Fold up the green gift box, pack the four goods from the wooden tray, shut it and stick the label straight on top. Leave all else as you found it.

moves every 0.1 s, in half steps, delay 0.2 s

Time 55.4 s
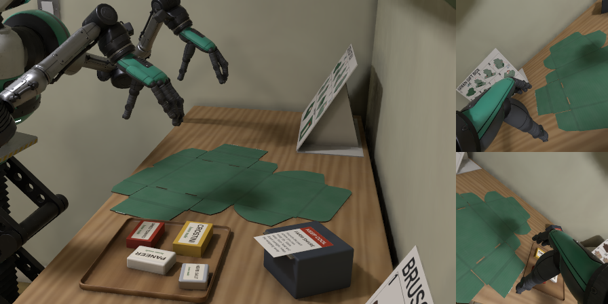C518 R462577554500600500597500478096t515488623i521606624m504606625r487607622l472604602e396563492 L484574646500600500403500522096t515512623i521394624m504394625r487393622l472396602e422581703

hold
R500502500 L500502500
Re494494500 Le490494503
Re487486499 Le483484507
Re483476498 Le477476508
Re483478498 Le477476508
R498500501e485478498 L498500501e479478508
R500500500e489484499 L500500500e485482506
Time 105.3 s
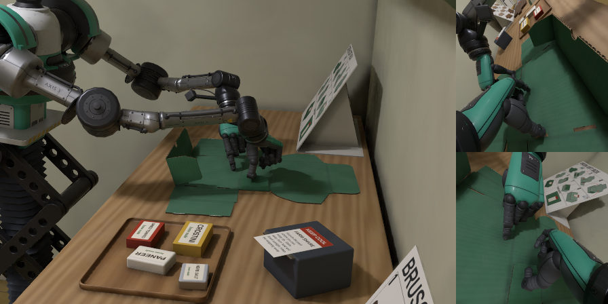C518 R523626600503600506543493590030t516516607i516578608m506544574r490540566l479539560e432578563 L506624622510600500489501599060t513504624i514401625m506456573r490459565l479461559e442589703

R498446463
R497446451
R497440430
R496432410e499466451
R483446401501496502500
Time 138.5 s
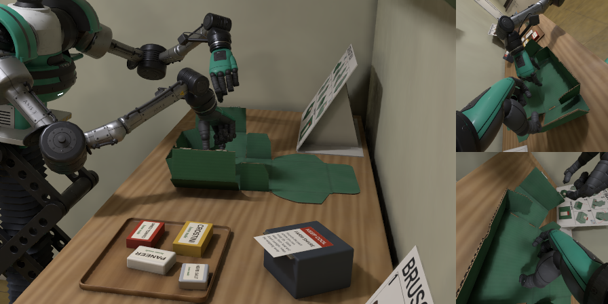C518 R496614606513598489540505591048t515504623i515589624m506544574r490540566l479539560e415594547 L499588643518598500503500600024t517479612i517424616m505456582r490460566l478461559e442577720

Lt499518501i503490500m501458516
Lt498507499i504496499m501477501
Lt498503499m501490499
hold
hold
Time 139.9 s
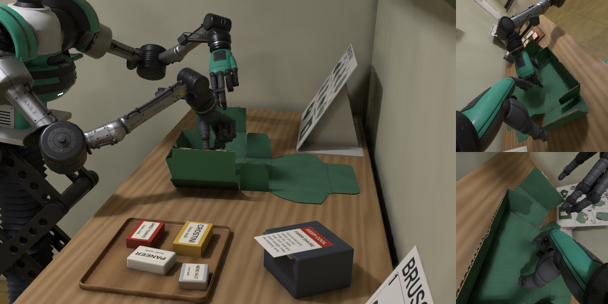C518 R496614606513598489540505591053t515501624i517594625m506544586r490540566l479539560e415594547 L499588643517598499503501600096t515512623i524395624m507394625r490460566l478461559e442577720

Rm501523501
hold
hold
hold
hold
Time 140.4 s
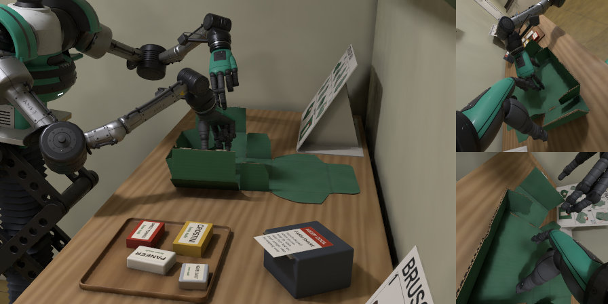C518 R496614606513598489540505591096t515488623i523602625m506605626r490540566l479539560e415594547 L499588643517598499503501600096t515512623i524395624m507394625r490460566l478461559e442577720

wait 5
R498502501t500503501i501501500m500497500 L512500497t500498501i500502501m500502500
Rt500505502i501499500 L521500494t500495501i500505501m500504500
R501504502i500498500m500495500 L527502493t500493502i500506502m500502501
R502504501t500507502i500499500m500499500 L527500493t500489502i500506501m500503501r500500499l501500499
R500504500t500502500i500499500m500498500 L527500493t500497500i500503500m500505500r500500501l501500500
R498504501t500503500i500495500m500495500 L527500493501502498500t500497501i500501500m500503500r500499500
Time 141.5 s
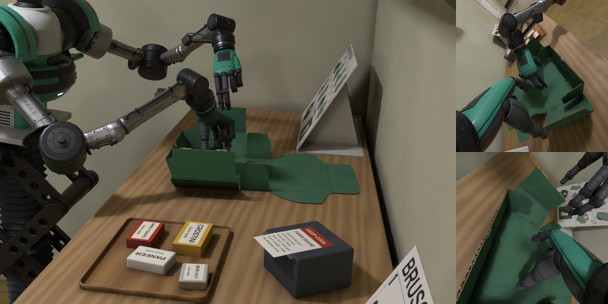C518 R495615606513598488540505591096t515491624i524601626m506603625r490540566l479539560e415594547 L502588642517599499503501600094t515507624i524399625m507397625r490460566l478461559e444577718

Rt500502499i500495500 L527506493t500502499i500500499m500500499r500500501l500500501
R500504500t500503500i500496500m500495500 L527510493t500498499i500504500m500504500
R500504500t500504500i500496500m500495500 L527512493t500499499
R501504502t499505500i500496500m500495500 L527510493t500497499i500505500m500505500
R501504502i500496500m500495500 L527512493t500495500i500505500m500505500
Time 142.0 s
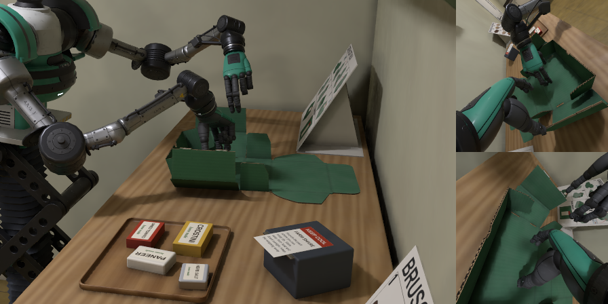C518 R495616606513598489540505591085t516497625i524596626m506597625r490540566l479539560e415594547 L508589640518598499504500600086t515503625i524403625m507400625r490460566l479461559e447576713

Rt500504500i500496500m500495500 L527512493t500495500i500504500m500505500
R500504500t500504500i500496500m500495500 L525512493500502500500t500494500i500505500m500505500
Rt500504500i500496500m500495500 L525514493t500495500i500505500m500505500
R498504501t500504500i500496500m500495500 L525516493t500495500i500505500m500505500
R498504501t500504500i500496500m500495500 L525516493499500498500t500495500i500505500m500505500
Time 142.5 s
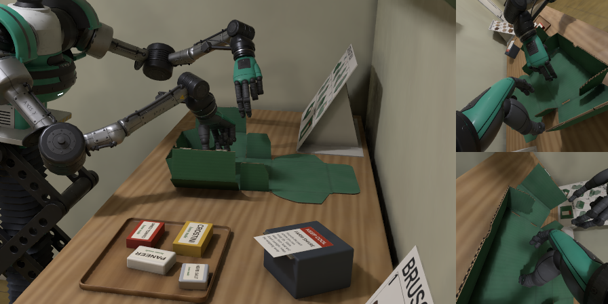C518 R496617606513598489540505591071t515503625i524589626m506589625r490540566l479539560e415595547 L516593638518598499504500600071t515496624i524411625m506409625r490460566l479461560e449575708

R500504500t500504500i500496500m501495500 L525514493t500495500i500505500m500505500
R500504500t500506500i500496500m501495500 L523514494t500495500i500505500m500505500
R500504500t500504500i500496500m500495500 L521518494t500496500i500505500m500505500
R500504500t500506500i500495500m500495500 L519522495499502498500t500496500i500505500m500505500
R500504500t500504500i500495500m500495500 L519522495t500496500i500505500m500505500
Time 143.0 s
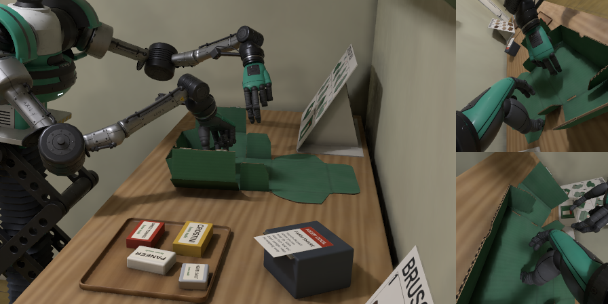C518 R496618606513598489540505591057t515510625i523583626m507581625r490540566l479539560e414595547 L522597637518598499505501600055t515488624i524419625m506417625r490460566l479461560e451574703

Rt500506500i500495500m500495500 L517522495t500496500i500505500m500505500
R499504502t500504500i500495500m500496500 L517522495t500496500i500504500m500505500
R500504500t500504500i500495500m500495500 L515524496502500499500t500496500i500505500m500505500
R500504500t500504500i500494500m500496500 L512532497t500496500i500504500m500505500
R500504500t500505500i500494500m500495500 L504544499t500496500i500505500m500505500
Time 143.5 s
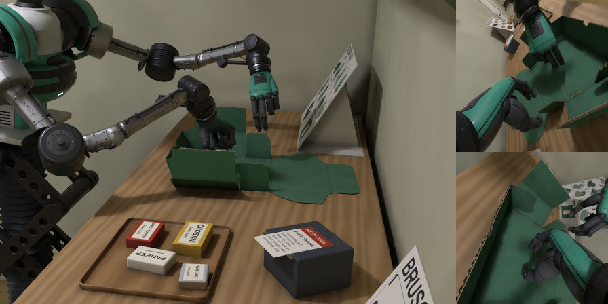C518 R496619606513598489540505591042t515517625i523575626m506574625r490540566l479539560e414595547 L527602635519598498506501600042t515483624i524427625m506425625r490460566l479461560e452574699

Rt500505500i500494500m500496500 L500550500t500496500i500504500m500505500
R501504502t500505500i500494500m500495500 L498544501t500494500i500505500m500505500
R500504500t500505500i500495500m500496500 L498532501t500496500i500504500m500505500
R500504500t500505500i500494500m500495500 L498520501t500494500i500505500m500505500
R498504501t500506500m500496500 L500510500i500504500m500505500
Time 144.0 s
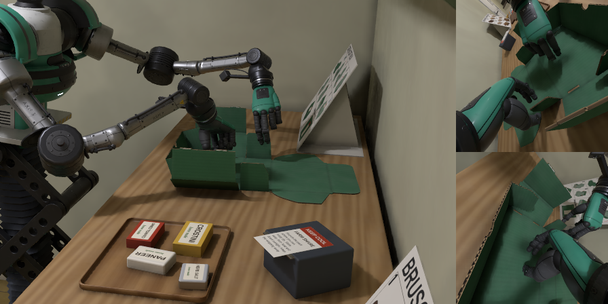C518 R496620606513598489540505591028t515524625i523566626m506567625r490540566l479539560e414596547 L529612635519598499506500600028t515476624i524434626m506433625r490460566l479461560e451576697

Rt500506500i500495500m500495500 Lt500494500i500506500m500505500
R500504500500498500500t500505500m500496500 Lm500505500
R500504500t500506500i500495500m500495500 Lt500496500i500506500m500505500
R500504500t500506500i500494500m500495500 Lt500496500i500506500m500505500
R500504500t500506500i500494500m500495500 Lt500496500i500506500m500505500
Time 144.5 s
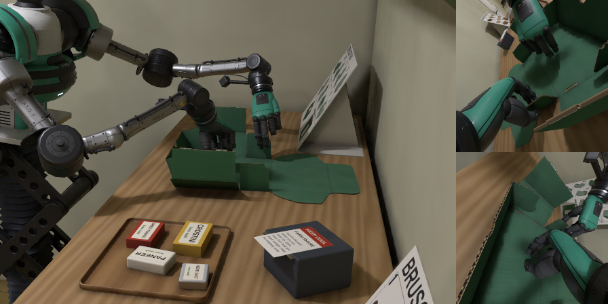C518 R496621607513598489540505591012t515532625i524559626m506559625r490540566l479539560e414596547 L529615635519598499505500600013t515469624i524441626m506441625r490460566l479461560e451577697

R500512500t500506500i500494500m500494500 Lt499495500i500505500m500505500
R498522501t500506500 Lt499495500m500504500
R498524501t500505499i499496499m500497499 Lt500498500i500503499m500501500
R499526498t501510496i499496498m499496497r500500498l500500498 Lt501493498i499505498m500503498r500500499l500500499
R499526496t500505498i500500499m500498499r500500497 Lt502487495i498508497m499506496r500500497l501500497
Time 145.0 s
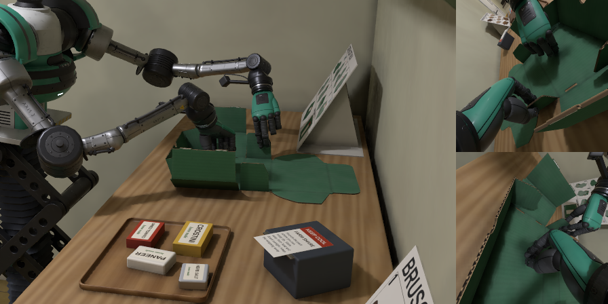C518 R496623607514598489540505592000t515540625i524550626m506552626r490540566l479539560e413596548 L529615635519598499505500600001t515464625i524448626m506447626r490460566l479461560e451577697

Rt501506498l500500497 L501500498t502482493i497509496m499508495
Ri500501501m500498500r500501498l501501498 Li497509496m499507496r500500497l501499497
Rt502508497i500499500m500497498 Li497510496m500508496r500500497l501500497
Rt502515495i499496499m499494497r500501498l500501498 Lr500500497l500500498
Rt503518493i499495497m499493496r499500497l500500498 Lr500500497l500500498
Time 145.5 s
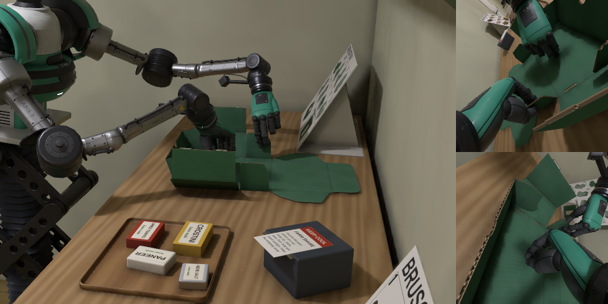C518 R496624608514598490540504592000t514541625i523548624m506550625r490541563l479539557e413597548 L528615635519598499505500600000t515462624i524449626m506449625r490460563l479461557e451577697

Rt503519493l500500498
Rt503518493r500500497l500501498 L505500496r500499497l500499498
Ri498495498r500501497l500501498
Rl500501498
Rt503516494r500501498l500501498 Lt502483493r500499498l500499498
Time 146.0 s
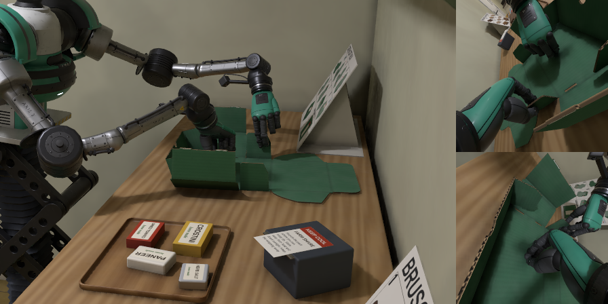C518 R496624608514598490540504592000t514543624i523547624m506549624r490541559l478540554e413597548 L528615635519598499505500600000t515462624i524449626m508449625r490460559l479460553e451577696

Rt501507497i501500500m500498499r500501498l500501498
Rt501503499i501502501m499500500
Rm499500500r500500501l501499501 L502498499t502483494r500498499l500499500
Ri501502501m500499500r500499503l501499503 L500494500
Rr500499503l501499503 L494490500
Rr500499503 L487484499499500498500
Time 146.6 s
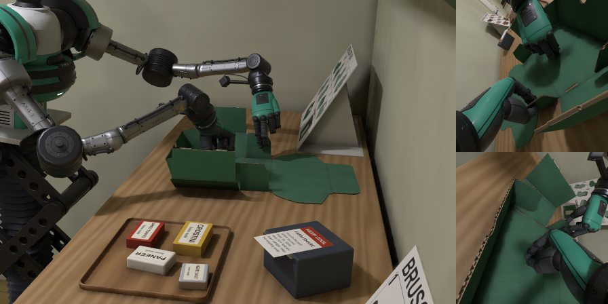C518 R496624608514598490540504592000t514541624i523547624m505550625r490543556l478542551e413597548 L529615635519598499505500600000t516462624i524449626m508449625r490459556l478459551e451577696

Rt501504498l500499501 L482482501498500494500
L475480501499500488500e483512544
L468482503499500482500
Ri501503501 L461484502498502471500
L459488503499502465500
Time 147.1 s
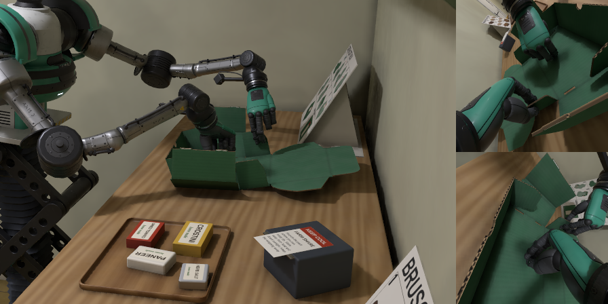C518 R496624608514599490540504592000t514541624i523547624m506550625r490541560l478540554e413597548 L526613635522598498505501600000t516462624i524449626m508449625r490457556l478458551e449580702

L457492502498500461500
L456496500496500462500
L457500495497500466500t503482493m498506497
L459506493499502473500
L460510490500502485500
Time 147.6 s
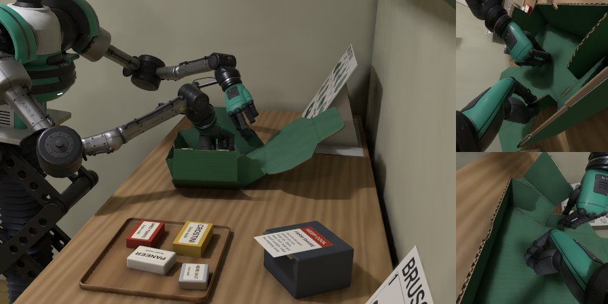C518 R496624608513599490539504592000t514540624i523546624m506550625r490541560l478540554e413597548 L516610636551586497505500600000t515463624i524450626m507450624r490457556l478458551e438586717

Rt500504498 L462514492499500498500
L466518491501500510500
L471522492501500520500
Rt500504499 L476526490504502528500
L483526492504500528500t505482493m500504498
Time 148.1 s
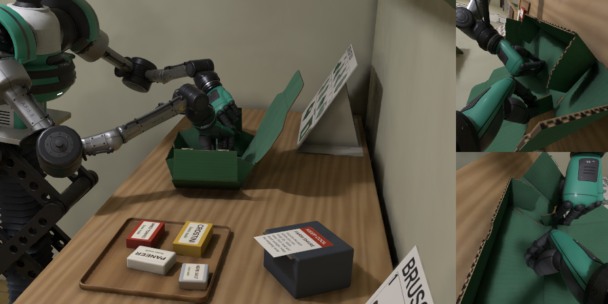C518 R496624608513599490539504592000t514540624i523546624m506550625r490541560l478540554e413597548 L509610635562579496505501600000t514463624i524450626m506450624r490457556l478458551e431589723

L490520494501500520500
hold
hold
Ri501504502
Lt504481493i497512495m499504499
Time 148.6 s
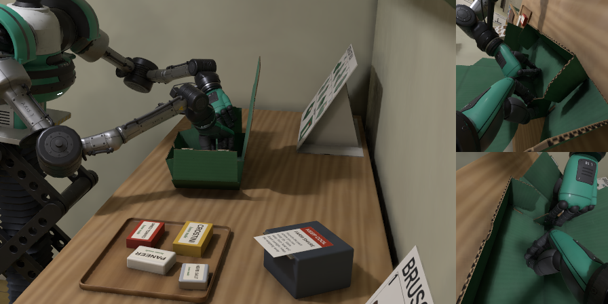C518 R496624608514599490540504592000t513540624i523546624m506550625r490541560l478540554e413597548 L503613634548588497505501600000t515463624i524449626m506451624r490457556l478458551e433589722

L499512496502498508500t506471487i495517493m499508497
L493516496501494512500t506468484i494519491m499510495
L490520494501494512500
L493524496t506467484
Ri502505501 L496522495502500506500t506468484
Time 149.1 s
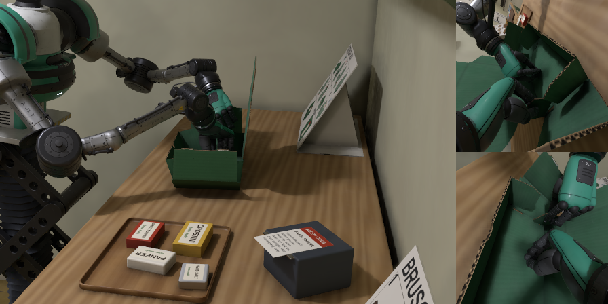C518 R495624608514599490540504592000t513540624i523546624m506550625r490541560l478540554e413597548 L503614634546589498503501600000t515462624i525449626m507451624r490457556l478458551e433589721

hold
R496490485502514499500
R485446475508534498500
R474404468513546494500
R468388459513550494500i499500500 L498516501
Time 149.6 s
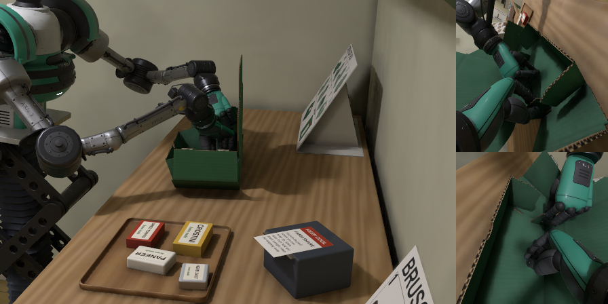C518 R495624607513599489542504591000t514541624i524549624m506550625r490541560l478540554e412597547 L502615633544590498502501600000t516462624i524449626m508452624r490457556l478458551e433589721

R464396446513550496500i499499500
R462404432515550496500
R460418416515550496500
R459432405513550496500i499499500
R470456428510536499500
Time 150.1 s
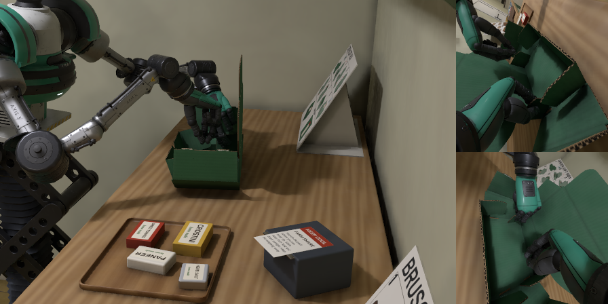C518 R487599595514599496575492566000t514541623i524550625m506550625r490541560l478540554e405597538 L502615633544590498502501600000t516462624i524449626m508452624r490457556l478458551e433589721

R486480464i499498500
R498496492501504502500
hold
Ri500498499 Lm497508496
hold
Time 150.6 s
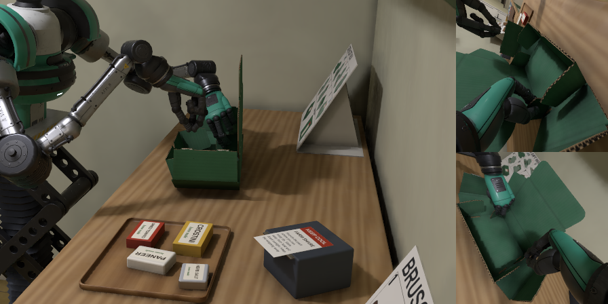C518 R482590582515599500588486544000t514541623i523550626m506550625r490541560l478540554e399596532 L502615633544590498502501600000t516462624i524449626m508452624r490457556l478458551e433589721

hold
R503502497 Lt506468484i494520491m501506498
R505504496
hold
Li494521490m499508496
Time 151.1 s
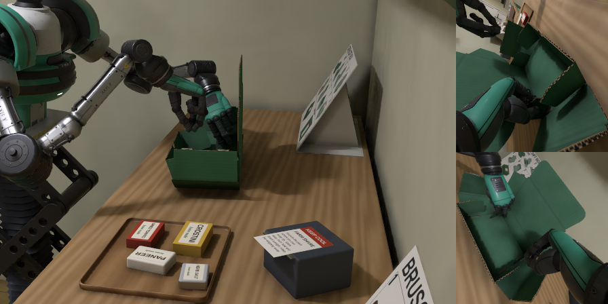C518 R482590582515599500589487545000t514541623i524549625m506550625r490541560l478540554e399596532 L502615633544590498502501600000t516461624i524448626m504451624r490457556l478458551e433589721

hold
Rt499504499
Rt499503499
Rt499492502i502509502m501508502r500500501l501500501
Rt498472504i503532505m501529505r500499504l501499503
Rt498456501i502549501m501547502r500499505l500499504
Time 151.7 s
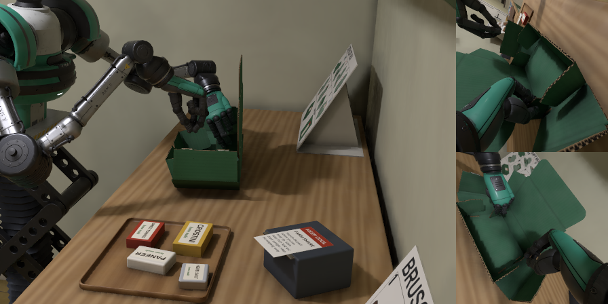C518 R482590581515599500589487545000t514541624i524549625m506550625r490541560l478540554e399596532 L502615633544590498502501600000t516462624i524448626m505451625r490457556l478458551e433589721

Rt501460498i501541498m500545498r500500505l500499504 Lt505468484m500507496
Rt502471495i497521497r500500502l500500502
Ri497512497m499513497r500500501
Rt501493498
hold
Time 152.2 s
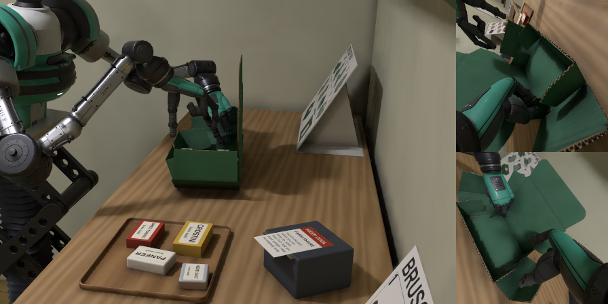C518 R482590581515599500589487545086t513498625i527597627m507599628r490540566l479539559e399596532 L502615633544590498502501600000t516462624i524448626m505451625r490457556l478458551e433589721

hold
Rt501500500
hold
hold
Lm500506497
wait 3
R495498460502520493500
R489496422505542486500
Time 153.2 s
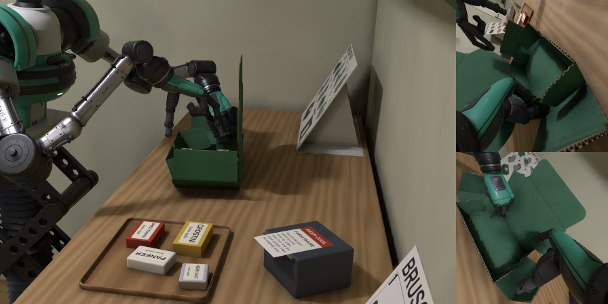C518 R482590581515599500589487545096t515488623i524604625m506607626r490540566l479539559e399596532 L502615633544590498502501600000t516462624i524448626m506451625r490457556l478458551e433589721

R479500402506554484500
R474510407506556484500
R472536421504556484500
R473560439503556482500e408538519
R479582470504554484500e419548545
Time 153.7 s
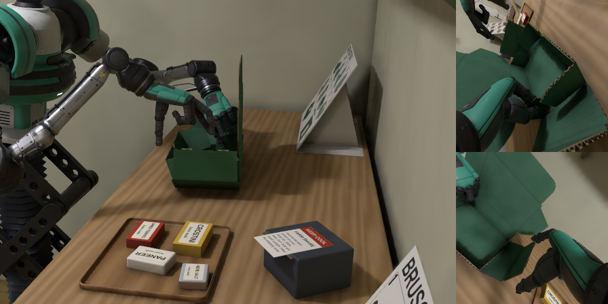C518 R478591562525597497596475509096t515488623i524604625m506607626r490540566l479539559e385598527 L502615633544590498502501600000t516462624i524448626m506451625r490457556l478458551e433589721

R488586501504552484500e442552562
R497560534503534487500 Lt504469484i494522489
R501526556499516490500
R503502557498504492500
R501498548496500493500 L499516498
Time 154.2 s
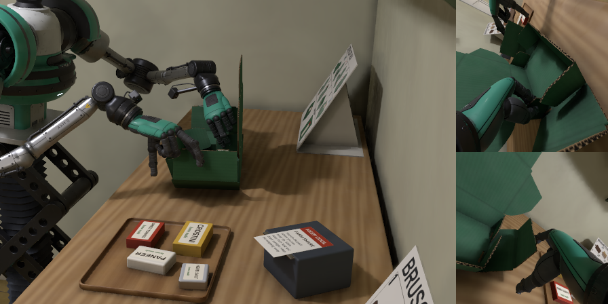C518 R475607560535593489589464471096t515488623i524604625m506607626r490540566l479539559e368609537 L502615633544590498502501600000t515461624i523448626m506451625r490457556l478458551e433589721

R500498537495498491500i500502499
R500498537495500491500
R502498545497500490500i500503499
R505498555498500492500
R516502552499500498500i501504499
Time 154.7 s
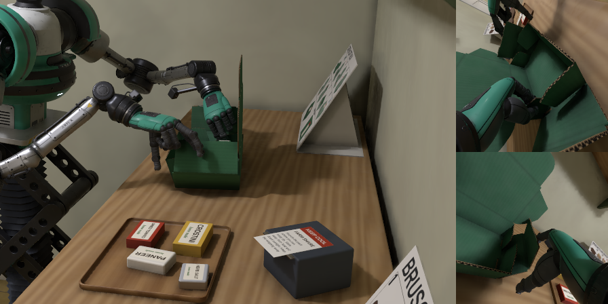C518 R475606572541590486585456472096t515488623i523603625m506607626r490540566l479539559e370612543 L502615633544590498502501600000t515461624i523448626m506451625r490457556l478458551e433589721

R529504544502500506500
R538508533506500515500
R540510526508500523500
R534510518509498525500
R526510511508498523500i502501500e550492517
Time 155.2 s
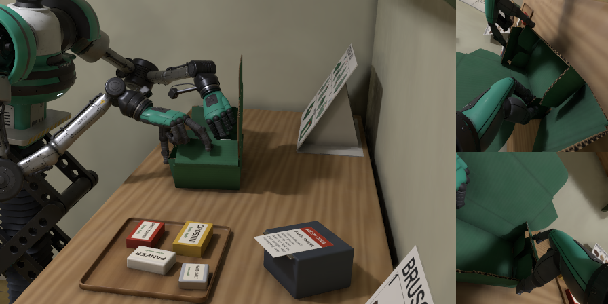C518 R480607583538592487587460471096t515487622i523606624m506607626r490540566l479539559e378615552 L502615633544590498502501600000t515461624i523448626m506451625r490457556l478458551e433589721

R515514508507502519500t501502501
R509516510504504513500
R507514509503502512500
R505512505503500512500t502503501i499499501m501499500 Lt504469485i494523489m499505498
R504510501m502497500
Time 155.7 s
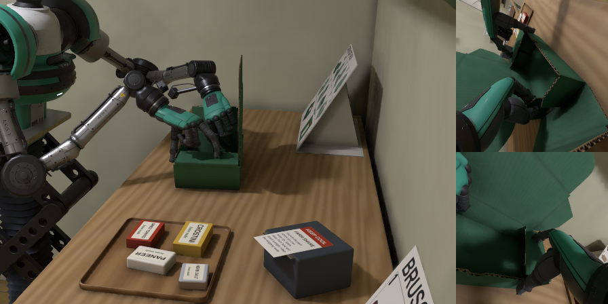C518 R484609586524597492592475469096t514486622i525607624m505607625r490540566l479539559e389614558 L502615633544590498502501600000t515461624i523448626m506451625r490457556l478458551e433589721

hold
Rt502501500
Rm503495502
hold
Rm503494502
hold
Rt500501500m503493502
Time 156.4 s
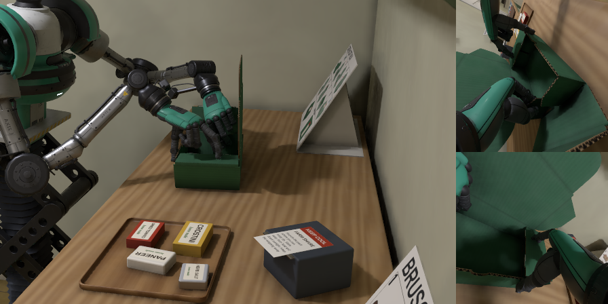C518 R484609587521598492592478468096t516489623i524605625m505609624r490540566l479539559e391614559 L502615634544590498501501600000t515462624i524449626m505451625r490457556l478458551e433589721

Rt500502500
Rt500504500i499502499m503493502
Rm503492502
Rt501502500
Ri500503499m503491502
Rt500502501
hold
Ri500501500m503490503
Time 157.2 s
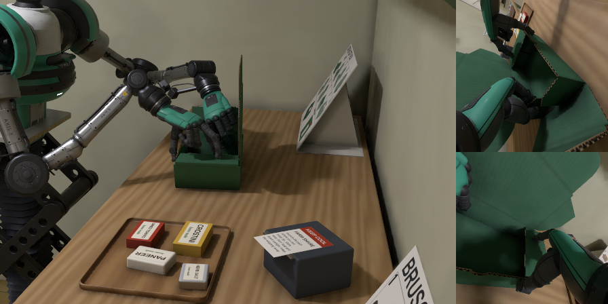C518 R484609587521597492592477468096t516490622i523605625m506608625r490540566l479539559e391614559 L502615634544590498501501600000t515462624i524449626m505451625r490457556l478458551e433589721

Ri500499500m502490502
Rt500502500m502490502
hold
Rm501490502
hold
Rm501490502
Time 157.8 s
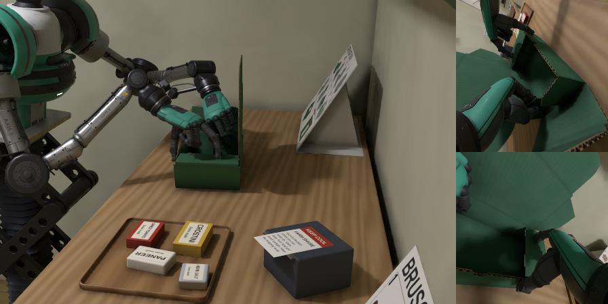C518 R484609587521597492592477468096t515490622i523606624m507607625r490540566l479539559e391614559 L502615634544590498501501600000t515462624i524449626m505451625r490457556l478458551e433589721

Rm501489502
R502512499504500505500
hold
hold
hold
Rm500489502
hold
Rm500488501 Lt504469485i493523488m500504498
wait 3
Rm500488502
Lt503473488i494520491m500503499
L499510498t501488496i498509496m500501499
Rm500487502 L499506498t500501500i499500500m500499500
L501502498i500496501
L501496498t500500499m500498500
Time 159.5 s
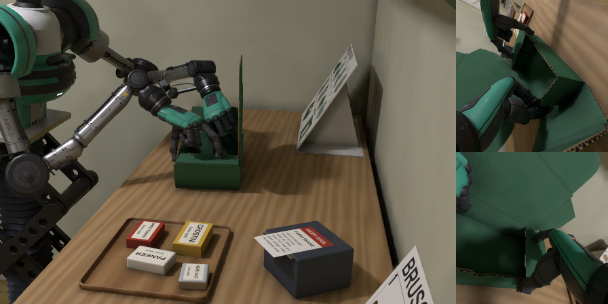C518 R484609587521597493592477468096t515490622i523606624m506607625r490540566l479539559e391614559 L502615634544590499502501600000t515463624i524449626m505451625r490457556l478458551e433589721

L499486498t500500499i500496500m500497500
L498472499t500503499i500494499m500494500
L499448502t500509500i500485499m500487501r500501502l500500503
Rt501502501m500487503 L498424509t501511500i500485499m500487500r500502506l501502505
L492408538486502510500t500507501i500491500r500502504l501503506
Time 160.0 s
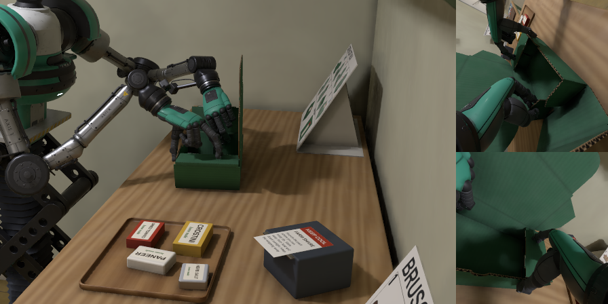C518 R484609587521597493592477468096t515490622i523606624m506607625r490540566l479539559e391614559 L501611633542591499502501600007t515467623i523445626m505446625r490457556l478458551e434588721

L482406571466506520500t500500501i500499500m501497500r500503504l500501503
L478426600450506514500t500501501i500498500m501496501r500502503l500500502e425478596
L479452610442502500500t500499500r500501503l500500502e391466617
L481476611440496492500t500501500m500497500e374454614
L494502605441494496500t500503500i500497500m500496500r500500502
